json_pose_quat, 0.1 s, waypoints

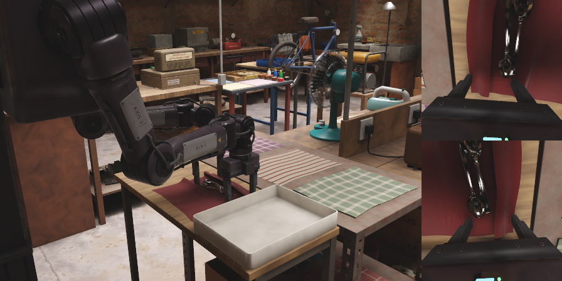R 520 -83 13, 0 0 -100, 100 -1 0, 84. L 528 89 13, 0 0 -100, -100 1 0, 84. Base. Camera -176 -902 526, 56 77 -30, 80 -59 -3
{"right": {"position": [0.520, -0.083, 0.013], "rotation": [0.000, 0.712, 0.703, 0.001], "gripper": 0.084}, "left": {"position": [0.528, 0.089, 0.013], "rotation": [0.001, 0.705, -0.710, 0.001], "gripper": 0.084}, "base": [0.000, 0.000, 0.000]}

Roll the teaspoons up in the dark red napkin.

{"right": {"position": [0.521, -0.082, 0.011], "rotation": [0.001, 0.709, 0.705, 0.001]}, "left": {"position": [0.529, 0.090, 0.011], "rotation": [-0.002, 0.705, -0.710, 0.004]}}
